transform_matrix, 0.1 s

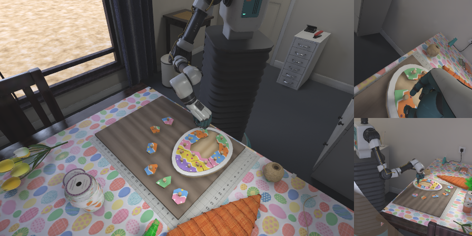R 431 -284 76, 0 0 -100, 59 81 0, 11, tips 15 29 124, 15 66 126, 7 43 74, -10 40 66, -22 39 60. Base. Camera 1073 -475 723, -73 9 -67, 12 99 0
matrix: -0.806 0.592 0.000 0.431 0.592 0.806 0.002 -0.284 0.001 0.002 -1.000 0.076; gripper: 0.011; thumb: 0.015 0.029 0.124; index: 0.015 0.066 0.126; middle: 0.007 0.043 0.074; ring: -0.010 0.040 0.066; little: -0.022 0.039 0.060
base: 0.000 0.000 0.000

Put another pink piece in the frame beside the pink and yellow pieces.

matrix: -0.889 0.459 -0.001 0.403 0.459 0.889 0.004 -0.323 0.002 0.003 -1.000 0.088; middle: 0.007 0.044 0.073; little: -0.021 0.039 0.059
